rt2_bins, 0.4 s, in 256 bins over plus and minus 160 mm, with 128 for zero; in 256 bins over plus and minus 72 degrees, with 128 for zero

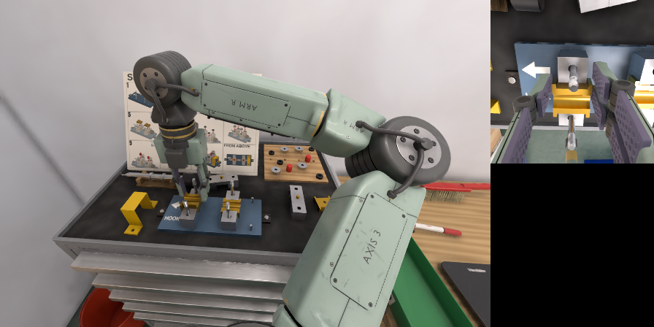R 549 149 1032, 0 0 -100, 2 -100 0, 41. Base. Camera 243 6 1348, 79 5 -61, 7 -100 0

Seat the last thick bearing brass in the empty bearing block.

0 128 128 119 128 128 128 188 128 128 128
